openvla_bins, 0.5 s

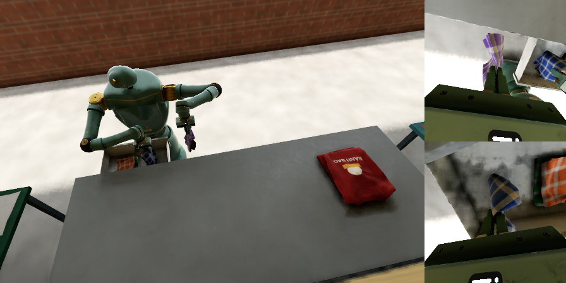R -446 70 1448, 14 61 78, -98 21 1, 7. L -155 -59 1313, 5 62 78, -99 14 -5, 3. Base. Camera 1955, -4 -62 -78

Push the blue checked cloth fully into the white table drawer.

135 105 100 127 116 138 15 128 128 128 128 128 128 1 128 128 128
